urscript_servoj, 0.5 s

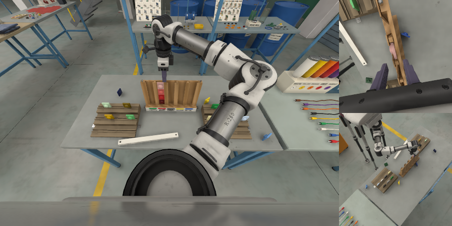R joints 47 104 -81 97 -75 97 -37, 752 28 264, 0 0 -100, 100 -2 0, 36. Torso joints 663. Base. Head 0 54. Camera 243 0 645, 58 0 -81, 0 -100 0
servoj([0.8186, 1.8069, -1.4132, 1.6849, -1.3159, 1.6955, -0.6519])
rq_move(171)
set_torso([0.663])
set_base([0.000, 0.000, 0.0000])
set_head([0.0010, 0.9503])

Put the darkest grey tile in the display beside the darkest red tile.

servoj([1.0635, 1.7953, -1.3651, 1.6935, -1.3190, 1.7423, -0.8860])
set_base([0.000, 0.000, -0.0002])
